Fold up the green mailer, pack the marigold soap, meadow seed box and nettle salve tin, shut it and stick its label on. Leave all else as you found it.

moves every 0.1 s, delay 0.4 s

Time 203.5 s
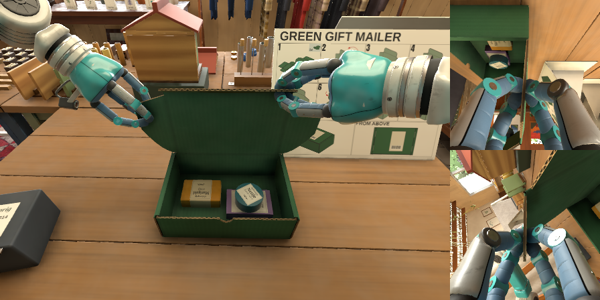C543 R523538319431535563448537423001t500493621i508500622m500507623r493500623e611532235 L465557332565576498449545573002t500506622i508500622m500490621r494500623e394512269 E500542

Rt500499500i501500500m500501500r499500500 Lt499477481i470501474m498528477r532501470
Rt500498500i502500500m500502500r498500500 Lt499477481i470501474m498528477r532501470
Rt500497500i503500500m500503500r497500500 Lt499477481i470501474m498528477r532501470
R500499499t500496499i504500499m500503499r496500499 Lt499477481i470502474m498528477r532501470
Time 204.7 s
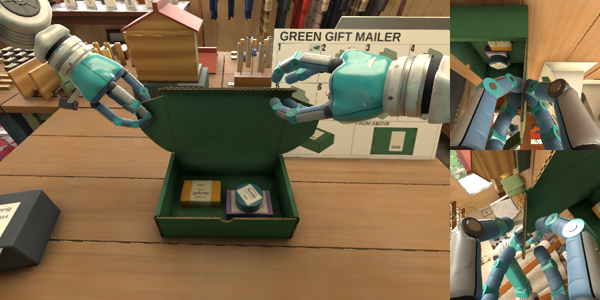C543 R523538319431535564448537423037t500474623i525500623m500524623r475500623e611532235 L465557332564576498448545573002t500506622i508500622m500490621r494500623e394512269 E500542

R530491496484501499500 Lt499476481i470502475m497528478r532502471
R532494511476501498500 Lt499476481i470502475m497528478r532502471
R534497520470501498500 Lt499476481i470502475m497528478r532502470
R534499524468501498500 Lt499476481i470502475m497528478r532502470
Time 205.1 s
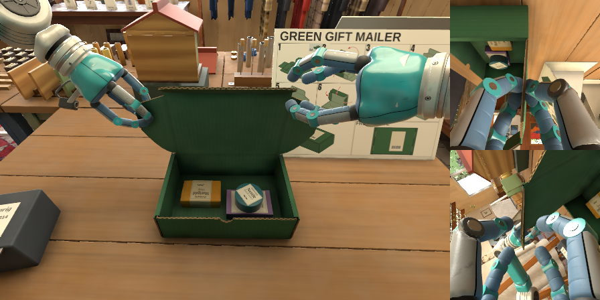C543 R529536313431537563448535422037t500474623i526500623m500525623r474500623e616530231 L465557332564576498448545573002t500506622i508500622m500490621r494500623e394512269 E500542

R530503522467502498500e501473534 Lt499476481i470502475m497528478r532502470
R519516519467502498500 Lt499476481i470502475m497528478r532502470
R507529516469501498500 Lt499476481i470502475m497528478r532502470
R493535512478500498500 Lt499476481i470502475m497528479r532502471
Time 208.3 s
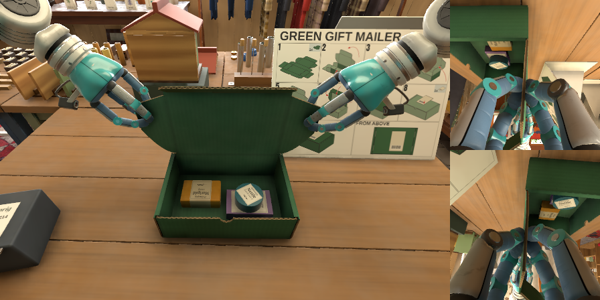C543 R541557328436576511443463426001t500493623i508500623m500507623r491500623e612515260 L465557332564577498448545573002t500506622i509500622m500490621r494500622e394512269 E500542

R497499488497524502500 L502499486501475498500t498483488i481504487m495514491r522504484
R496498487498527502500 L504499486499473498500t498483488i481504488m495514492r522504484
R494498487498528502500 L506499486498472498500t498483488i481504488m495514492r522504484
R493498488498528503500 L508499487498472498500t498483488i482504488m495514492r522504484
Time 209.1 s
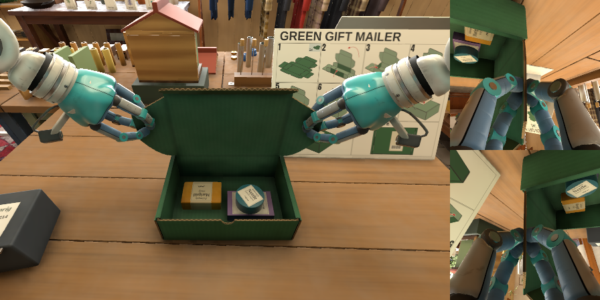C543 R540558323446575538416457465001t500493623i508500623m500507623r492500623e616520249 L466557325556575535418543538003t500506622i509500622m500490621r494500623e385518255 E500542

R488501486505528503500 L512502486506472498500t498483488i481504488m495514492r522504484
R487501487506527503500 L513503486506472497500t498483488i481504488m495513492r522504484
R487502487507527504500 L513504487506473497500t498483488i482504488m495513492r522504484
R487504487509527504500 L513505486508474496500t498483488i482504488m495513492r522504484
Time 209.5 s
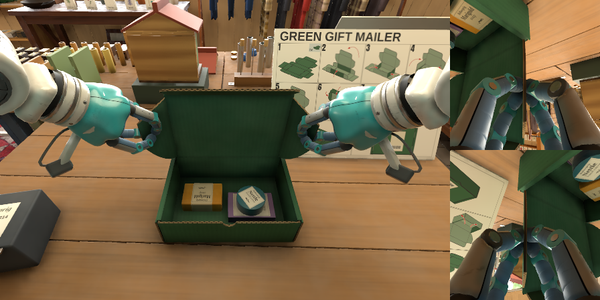C543 R536558318464573558411455501001t500493623i508500623m500507623r492500623e610531240 L469557320539573556411545503002t500506622i509500622m500490621r494500623e391530246 E500542

R487505486511525505500 L512507485511475496500t498483487i482504488m494513492r522504484
R489508485515520505500 L510510484515480496500t498483487i482504488m494513492r522504484
R492512484519514504500 L507514484518486496500t498483487i482504488m494514492r522504484
R496517483523507502500 L503518483523493498500t498483488i482504488m494514492r522504484e502504465
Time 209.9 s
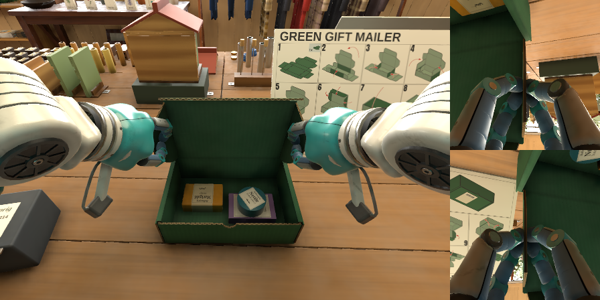C543 R532560313487565575420449531001t500493623i508500623m500507623r492500623e592543227 L473559316517565574419551473002t500506622i509500622m500490621r494500623e407542234 E500542

R498520483525501500500 L501521483525498500500t498483488i482504488m494514492r522504484e494501471
R498518487521499499500 L500520486521501501500t498483488i482504488m494514492r522504484
R498514491516499499500 L500516491516501500500t498483488i482504488m494514492r522504484
R498507496509499500500 L501510496509501500500t498483488i482504488m494514492r522504484
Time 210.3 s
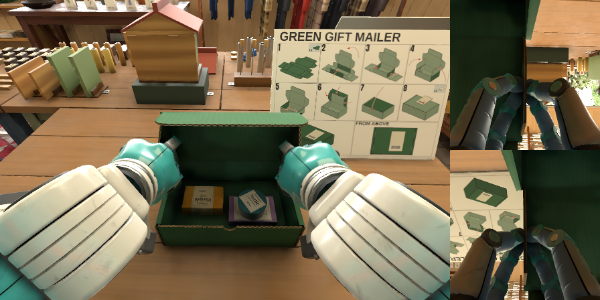C543 R529564307505545589433435537001t500493623i508500623m500507623r492500623e578548212 L476562310499545589431565467003t500506622i509500622m500490622r494500623e420548218 E500542

R499502498 Lt498483488i482504489m494513493r521504485
L500501500t498483488i482504489m494513493r521504485
Lt498483488i482504489m494513493r522504484
R499498500 Lt498483488i482505489m494513493r522504485
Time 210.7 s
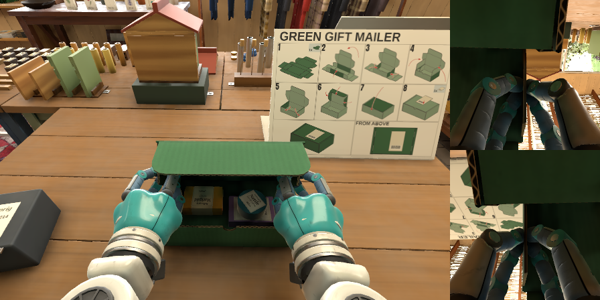C543 R529570303505518598432429517001t500493623i508500623m500507623r492500623e579548203 L476569305500518598431571487003t500506622i509500622m500490622r494500623e418548209 E500542

Rt500513492i482499489m500482488r517499490 Lt498483488i482505489m494513493r521504485
Rt500504498i494500497m500493497r506500497 Lt498482488i482505489m494513493r522504484
Rt500499500i501500500m500501500r499500500 Lt498482488i482505489m494513493r522504484
Rt500498500i502500500m500502500r498500500 Lt498482488i482505489m494513493r522504484
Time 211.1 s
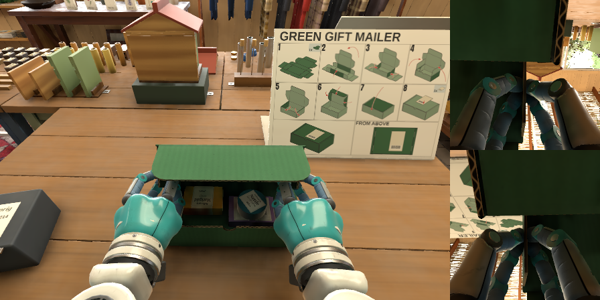C543 R529570303505517598432429516001t500493623i508500623m500507623r492500623e579548202 L476569305501517599431572488002t500506622i509500622m500490622r494500623e417548209 E500542

Rt500497499i503500499m500503499r497500499 Lt498482488i482505489m494513493r522504485
Rt500496499i504500499m500504499r496500499 Lt498482488i482505489m494513493r522504485
Rt500487500i513500500m500513500r487500500 Lt498482487i482505489m494513493r522505484
Rt500479499i519500500m500520500r477500499 Lt498482487i482505489m494513493r522505484
Rt500472498i524500500m500525500r468500498 Lt498482487i483505489m494513493r522505484
Rt500465496i526500500m500527500r471500499 Lt498482487i483505489m494513493r522505484
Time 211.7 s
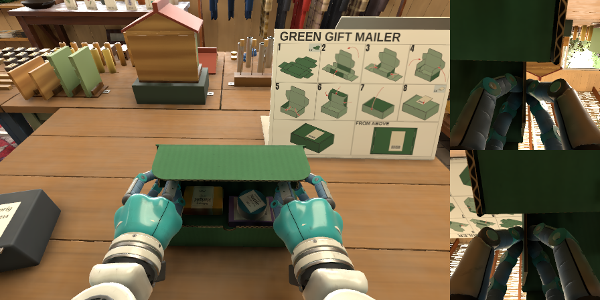C543 R529570303505517598432429516006t500490623i510500623m500510623r489500623e579548203 L476569305501517599431572488002t500506622i509500622m500490622r494500623e418548209 E500542

Rt500482500r484500500 Lt498482487i483505489m494513493r522505484
Rt500495501r494500501 Lt498482487i483505489m494513493r522505484
Rt500504502i505500500m500505500 Lt498482487i483505489m493512493r522505484
Lt498482487i483505489m493512493r522505484
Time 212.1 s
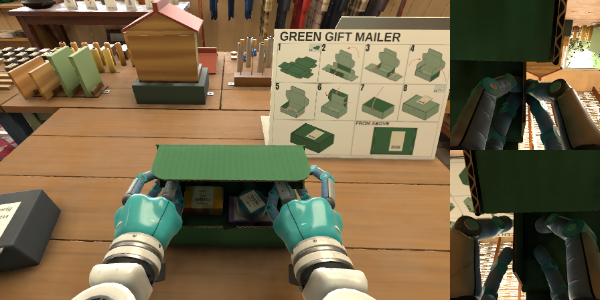C543 R529570303504517598432429516046t500468622i527500623m500527623r469500622e579548203 L476569305501517599431572488002t500506622i509500622m500490622r494500623e418548209 E500542

R500499498t500502501 Lt498482487i483505489m493512493r522505484
R501496485 Lt498482487i483505489m493512493r522505484
R503494472500499500500r501500500 Lt498482487i483505489m493512493r522505484
R509494469498498500500 Lt498482487i483505489m493512493r522505484
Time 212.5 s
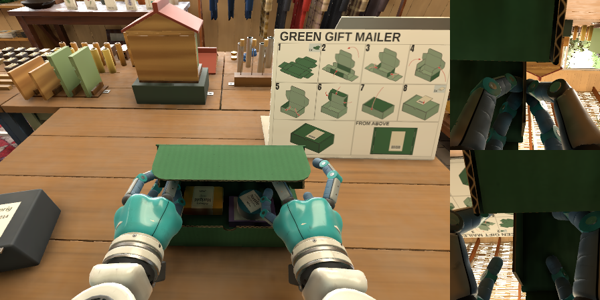C543 R529570303505517598432429516081t500451622i546500623m500546623r453500623e579548203 L476569305501517599431572488002t500506622i509500622m500490622r494500623e418548209 E500542

R518494475495495501500 Lt498482487i483505489m493512493r522505484
R533496489489489502500e550485491 Lt498482487i483505489m493512493r522505484
R545497502484484503500e573477511 Lt498482487i483505489m493512493r522505484
R538490513481485504500e574472538 Lt498482487i483505489m493512493r522505484
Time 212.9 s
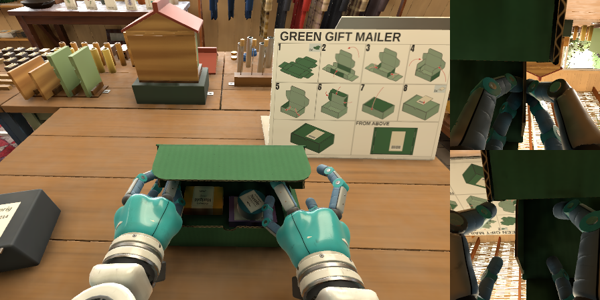C543 R529569296504518598432429515080t500453623i546500623m500547623r453500623e581547198 L476569305501517599431572488002t500506622i509500622m500490622r494500623e418548209 E500542

R523482519479490504500e558472555 Lt498482487i483505489m493512493r522505484
R510476522477493504500e544470567 Lt498482487i483505489m493512493r522505484
R504472525475494504500e537460582 Lt498482487i483505489m493512493r522505484
R501469527473494504500e530448588 Lt498482487i483505489m493512493r522505484
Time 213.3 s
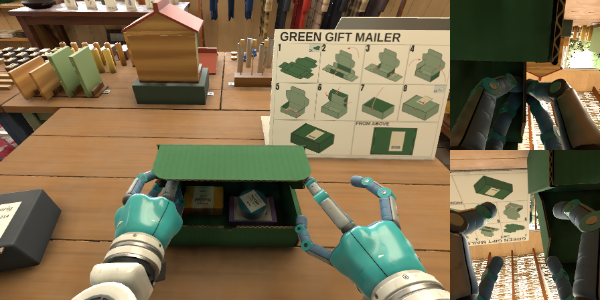C543 R542568291489532594431429516080t500453623i546500623m500547623r453500623e602541194 L476569305501517599431572488003t500506622i509500622m500490622r494500623e418548209 E500542

R500469527472495504500e518447576 Lt498482487i483505489m493512493r522505484
R497470525473496504500e506454561 Lt498482487i483505489m493512493r522505484
R482476514475498502500 Lt498482487i483505489m493512493r522505484
R463484500476499499500 Lt498482487i483505489m493512493r522505484
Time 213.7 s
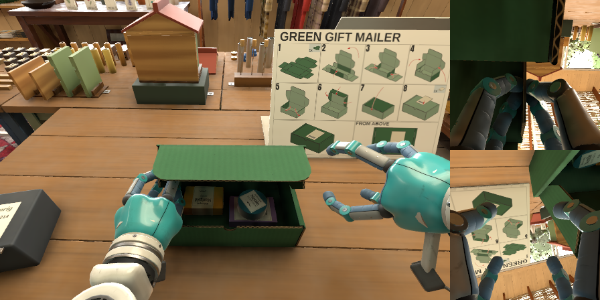C543 R548559300475559577433432531080t500453623i546500623m500547623r453500623e623527222 L476569305501517599431571488003t500506622i509500622m500490622r494500623e418548209 E500542

R448490489476500497500 Lt498482487i483505489m493512494r522505484
R443492486477501496500 Lt498482487i483505489m493512494r522505484
R442494485478501496500 Lt498482487i483506489m493512494r522505484
R443496487478501497500e440495536 Lt498482487i483506489m493512493r522505484
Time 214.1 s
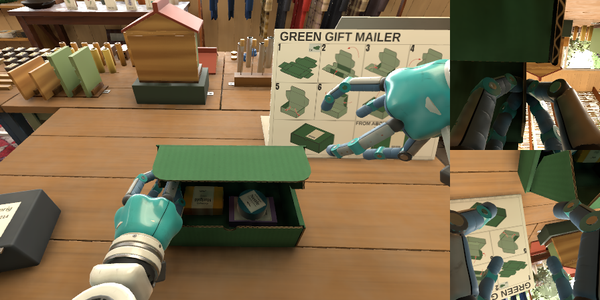C543 R545547309468582548434444551080t500454623i546500623m500547623r453500623e626508250 L476569305501517599431571488002t500506622i509500622m500490622r494500623e417548209 E500542

R445505492476501498500 Lt498482487i483506489m493512493r522505484
R449514498474500499500 Lt498482487i483506489m493512493r522505484
R466512500481500500500 Lt498482487i483506489m493512493r522505484
R487504500492500500500 Lt498482487i483506489m493512493r522505484
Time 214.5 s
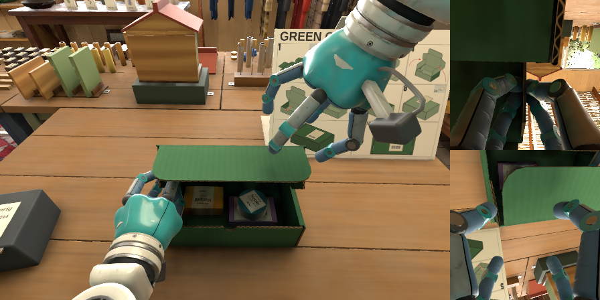C543 R522544303472595518433468567080t500454623i546500623m500547623r453500623e603510271 L476569305501517599431571488003t500506622i509500622m500490622r494500623e418548209 E500542

Lt498482487i483506489m493512493r522505484
Lt498482487i483506489m493512493r522505484
Lt498482487i483506489m493512494r522505484
Lt498482487i483506489m493512494r522505484
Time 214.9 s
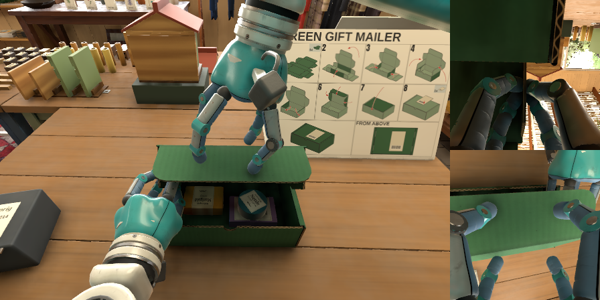C543 R501548301474595485433494574080t500453623i546500623m500547623r453500623e580509279 L476569305501517599431572488003t500506622i509500622m500490622r494500623e418548209 E500542

Lt498482487i483506489m493512493r521505484
R501500501 Lt498482487i483506489m493512493r521506484
Lt498482487i483506489m493512493r521506484
Lt498482487i483506490m493512494r521506485
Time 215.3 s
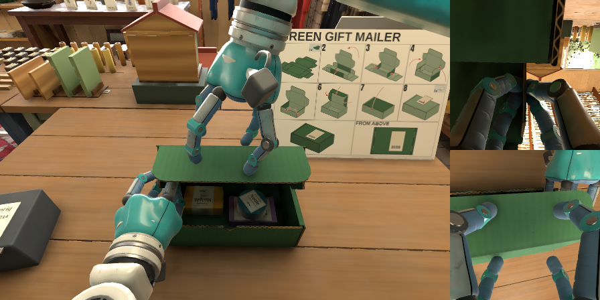C543 R501548301474595484433495574080t500453623i546500623m500547623r453500623e579509279 L476569305501517599431571488003t500506622i509500622m500490622r494500623e418548209 E500542

Lt498482487i483506490m493512494r521506485
Lt498482487i483506490m493512494r521506485
Lt499489493i489503494m497507497r514502492
Lt500498499i498501499m499501499r502501499
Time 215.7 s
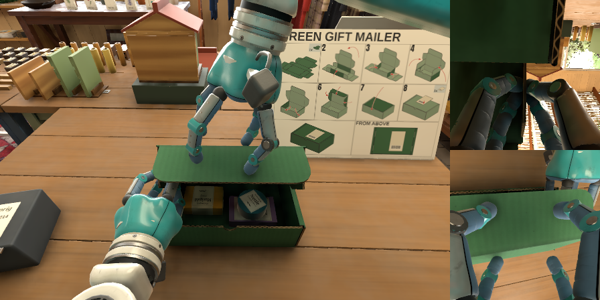C543 R501549301474595484433495574080t500453623i546500623m500547623r453500623e579509279 L476569305501517599431571488003t500506622i509500622m500490622r494500622e418548209 E500542

Lt500501500i501500500m500499500r499500500
Lt500502500i502500500m500498500r498500500
Lt500503500i504500500m500497500r497500500
Lt500507500i507500500m500493500r492500499
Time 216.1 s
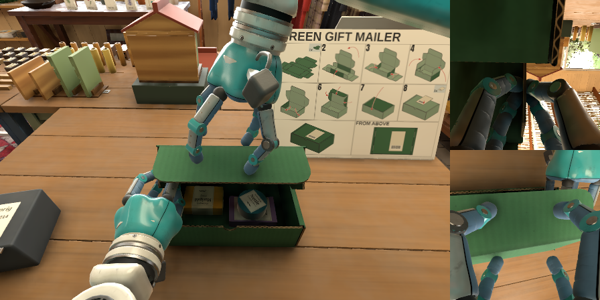C543 R501549301474595484433495574080t500453623i546500623m500547623r453500623e579509279 L476569305501517599431571488003t500506622i509500622m500490622r494500623e418548209 E500542

Lt500513500i512500501m500487501r485500499
Lt500514500i508500501m500491501r488500500
Rt500499500 Lt500507500m500497501r493500501
Lt500501500
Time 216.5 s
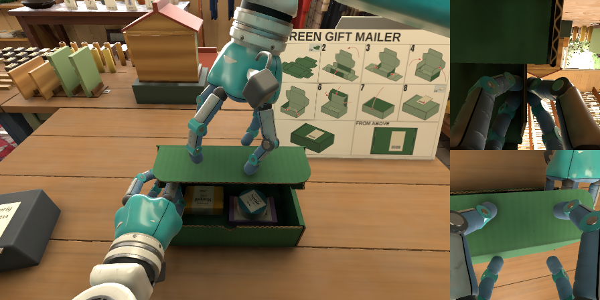C543 R501549301474595484433495574080t500453623i546500623m500547623r453500623e579509279 L476570305500517599431571488009t500509623i511500622m500487622r491500623e418548209 E500542

L501498494i501500500m500501500
L502495481
L503493471
L501493469498499500500
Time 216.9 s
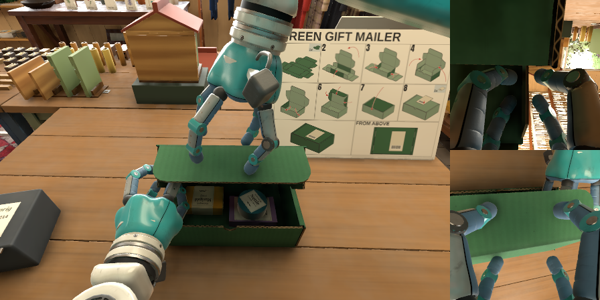C543 R501549301474595484433495574080t500453623i546500623m500547623r453500623e579509279 L476570305500517599431571488032t500523623i521500623m500477623r479500623e418548209 E500542

L495494476493499500500
L485496489483500501500e489496487
L477497500475501501500e484497499
L474496505472502501500e483498511
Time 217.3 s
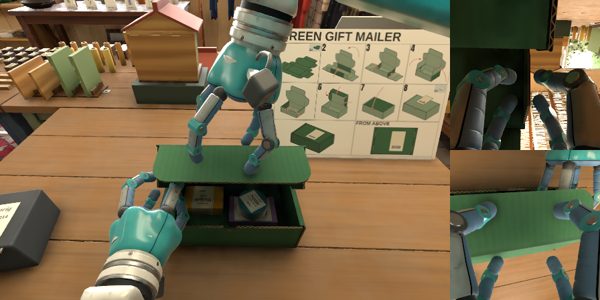C543 R501549301474595484433495574080t500453623i546500623m500547623r453500623e579509279 L476568298500517598431571488030t500522623i522500623m500479623r478500623e417548204 E500542

L474497507472503501500e483499523
Rt500501500 L476498511473505502500
L480500518476509503500
L487501529479516505500
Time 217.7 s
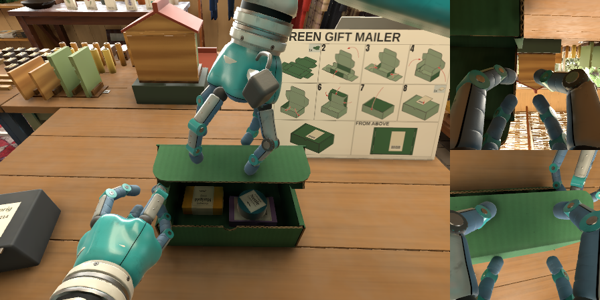C543 R501549301474595484433494574080t500453623i546500623m500547623r453500623e579509279 L470567292500539592430566472030t500522623i522500623m500479623r478500623e413546198 E500542

R499500498502500500500 L491503538482521506500
R497504495506500501500r500500501 L492503542483523505500
R495508491510500501500 L492503541483523505500
R495510489511500500500 L492502541483523505500
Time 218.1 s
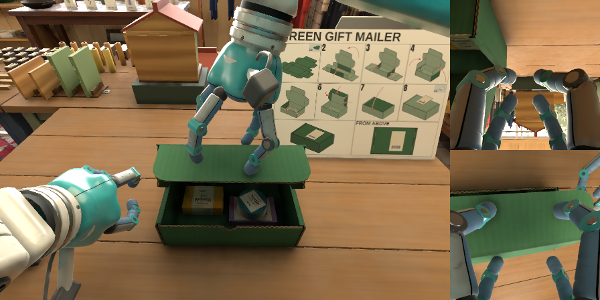C543 R501549301474595484433494574080t500453623i546500623m500547623r453500623e579509279 L460568297504571570425549455030t500522623i522500623m500479623r478500623e405545212 E500542

R495510490511500500500 L496502539486523503500
R495510491512500500500 L505503535493525500500
R495510491512500500500r503500500 L515506529498527497500
R495510491512501501500 L520506526502527495500
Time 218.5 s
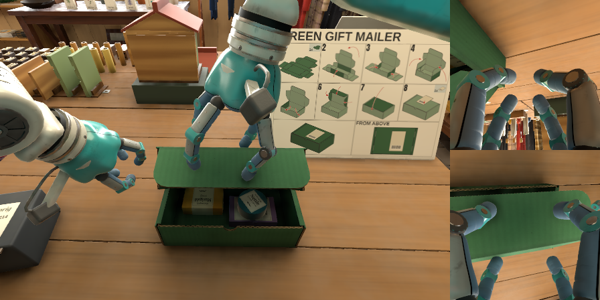C543 R500550299474596492433488573080t500453623i546500623m500547623r452500623e580510278 L457570314516587546409531472030t500522623i522500623m500479623r478500623e398537239 E500542

R495511492512501501500r504500499 L523506525504527494500
R495511492513500500500 L523507524504527493500
R495511492513500500500 L523507524504527493500
R495510493512500501500r503500500 L523507523505526494500
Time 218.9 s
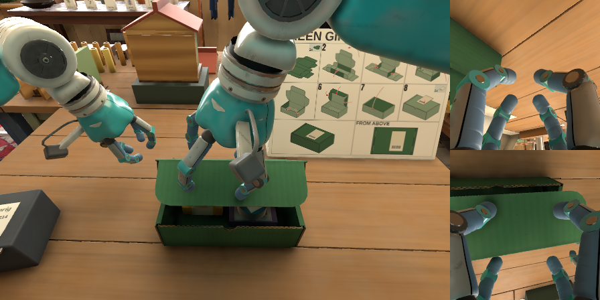C543 R498555296475596509433476570080t500453623i546500623m500547623r451500624e581513276 L459572329528592526404528504030t500522623i522500623m500479623r478500623e400527258 E500542

R496509494510500501500 L527507519505523494500
R497505496506500500500t500502500 L536511508503514493500
L544514498502505492500
L547515489502501492500
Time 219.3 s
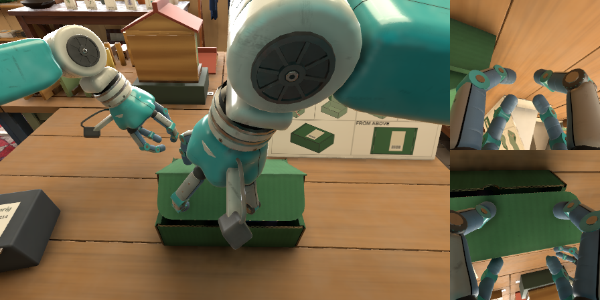C543 R496560293475593527433463564080t500453623i546500623m500547623r453500623e581517273 L470575340545588516417536542030t500522623i522500623m500479623r478500623e410522268 E500542

L543513486502500493500
L526508490
hold
hold
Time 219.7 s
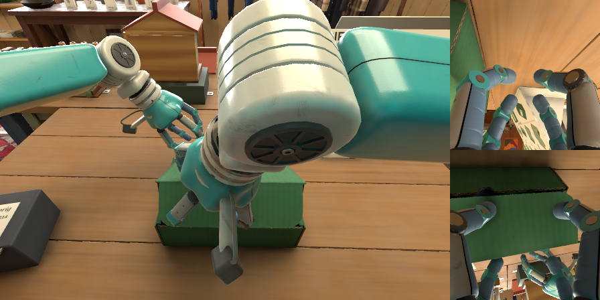C543 R495563292475590536433457560080t500453623i546500623m500547623r453500623e580519271 L486580344557582508432541561030t500522623i522500623m500479623r478500623e426518275 E500542

hold
hold
R500506504506500500500r502500501
R500513509510500500500
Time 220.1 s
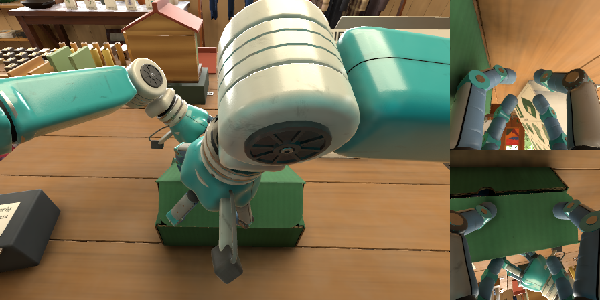C543 R494563292475590536433457561080t500453623i546500623m500547623r453500623e580519271 L498584340562578509435545562030t500522623i522500623m500479623r478500623e433520273 E500542

R500515512508500500500
R500513513
R500511510497500501500r501500500
R500509507493500501500t500502501
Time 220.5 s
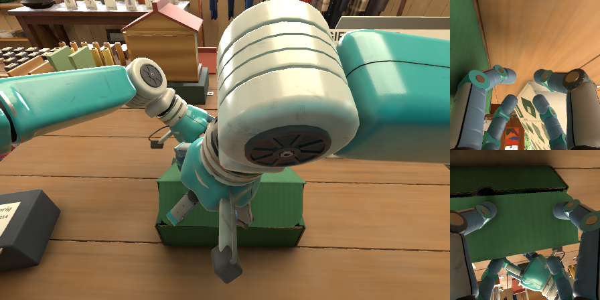C543 R494563293475589539433455559080t500453623i546500623m500547623r454500623e580520271 L498584340562578509435544562030t500522623i522500623m500479623r478500623e433520273 E500542

R501506504494500500500r501500500
Rr501500500
Rt500505500i495500500m500495500r505500500
Rt500508499i490500499m500490499r510500499
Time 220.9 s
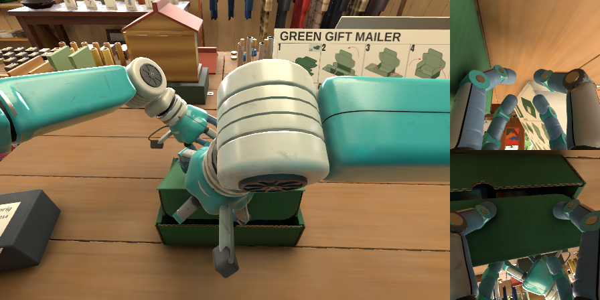C543 R494569298475587543433453557081t500452623i546500623m500547623r454500624e580521270 L498584340562578509435544562030t500522623i521500623m500479623r478500623e433520273 E500542

Rt500512498i485500498m500485498r516500498
Rt500510499i491500499m500491499r513500499 Li501500501
R500501500499500501500t500505499i498500500m500499500r509500500
Rt500501500i502500500m500505501r505500500
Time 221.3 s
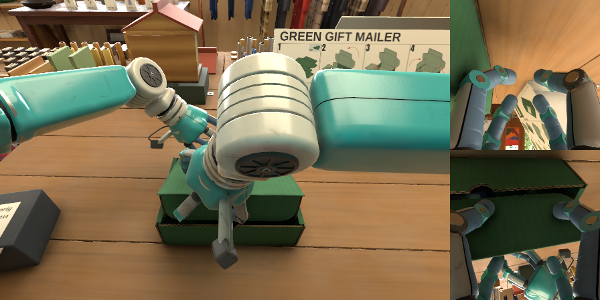C543 R494570298475589539433455559082t500451624i546500623m500546623r453500623e579521271 L498584340562578509435544562030t500522623i521500623m500479623r478500623e433520273 E500542

Rt500500501i503500500m500507501r504500500
R500502498t500499500i504500501m500507501r502500501
R500504496498499500500i504500501r501500501
R501506491i504500500m500504500 Li500500499
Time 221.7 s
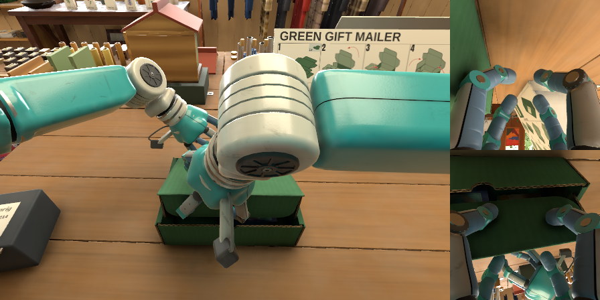C543 R495570299476589539433455559066t500455623i537500622m500534622r455500622e579521271 L498584340562578509435544562030t500522623i522500624m500479623r478500623e433520273 E500542

R501507484501500500500t500501500r502500500e502505495
R501510481505500501500i502500500m500502500r503500500
R500515484509500501500t500502500i502500500
R500518488509500500500i503500500m500503500r503500500
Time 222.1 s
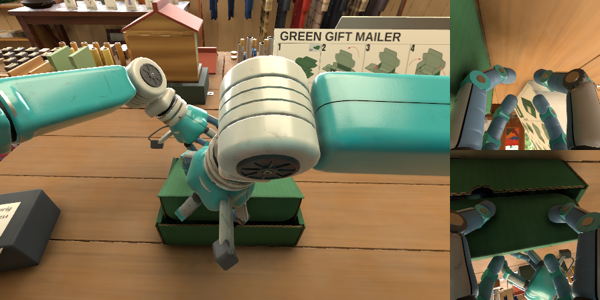C543 R494571298475589538433456559077t500451623i541500623m500542623r453500623e579521270 L498584340562578509435545562030t500522623i522500624m500479623r478500623e433520273 E500542

R500516492
R500512495r504500500
R500508497
R500505498r505500500
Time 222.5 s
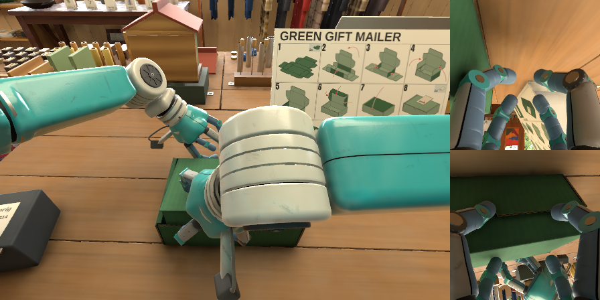C543 R494575292475586545433451555078t500452623i544500623m500544623r451500623e580524267 L498584340562578509435544562030t500522623i522500623m500479623r478500623e433520273 E500542

hold
Rr506500500
hold
hold
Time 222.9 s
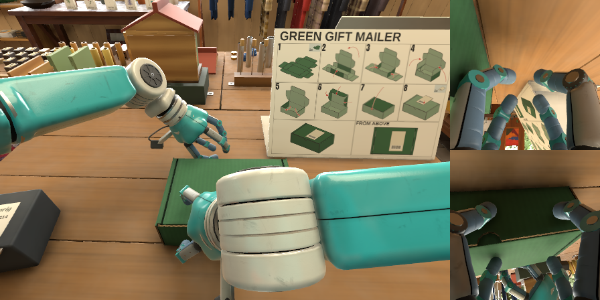C543 R495581291475584549432449553080t500453623i546500623m500547623r451500623e579527264 L498584340562578509435544562030t500522623i522500623m500479623r478500623e433520273 E500542

R503484495499497499500t500508500i491500500m500491500r510500500 L490479498
R508471494499493498500t500512500i488500500m500488500r513500500 L479462495501501501500
R515474502498486495500t500512500i488500500m500488500r512500500 L470466484505505508500
R522485511497480492500t500512500i488500500m500488500r512500500e524467524 L468479471510509515500
R526491516497477490500t500512500i488500500m500488500r512500500 L467488462513513519500
